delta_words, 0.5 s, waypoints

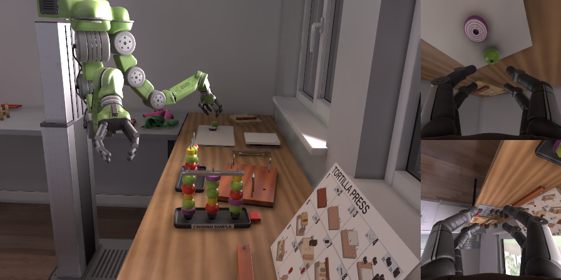R -246 338 946, 25 72 -65, 93 0 36, 44, tips 18 -30 147, 18 30 147, -18 30 146, -18 -30 147. L 30 479 2139, 31 85 42, -80 0 60, 52, tips 19 34 146, 18 -34 147, -18 -34 146, -18 34 146. Base. Camera 585, 1 29 96, 100 -2 0

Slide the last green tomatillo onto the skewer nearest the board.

R right 0 open 1t500500500i500500500m500500500r500500500 L right 10 down 7 away 18 ccw 1t500500500i500499500m500500500r500500500
